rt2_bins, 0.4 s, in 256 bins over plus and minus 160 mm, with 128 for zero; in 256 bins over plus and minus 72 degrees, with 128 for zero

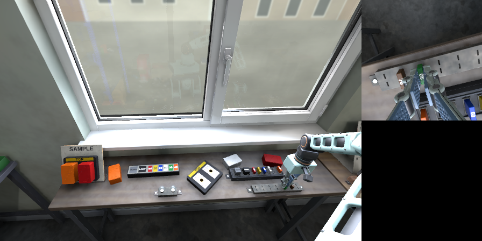R 549 -258 48, -1 0 -100, -27 96 0, 8. Base. Camera 5 154 777, 78 17 -60, 22 -98 0

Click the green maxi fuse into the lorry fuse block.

0 128 128 154 128 128 127 255 128 128 128
